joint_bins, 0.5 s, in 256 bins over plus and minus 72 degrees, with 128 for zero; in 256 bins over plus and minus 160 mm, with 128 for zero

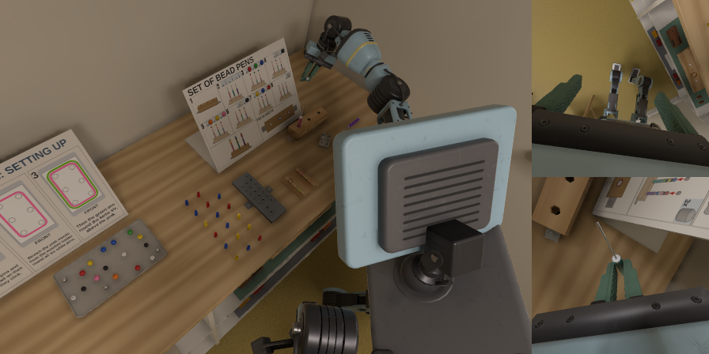R joints 124 91 -78 39 -79 93 37, 332 -814 897, 33 16 -93, 94 1 34, 11. L joints 151 38 -78 124 125 -100 92, 340 135 1044, 0 0 -100, 0 -100 0, 110. Torso joints 311. Base. Camera 455 220 1741, -1 -55 -83, -99 -10 8

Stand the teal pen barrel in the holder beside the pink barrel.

143 140 113 146 147 139 166 1 129 128 128 128 128 128 128 255 127 128 128 128
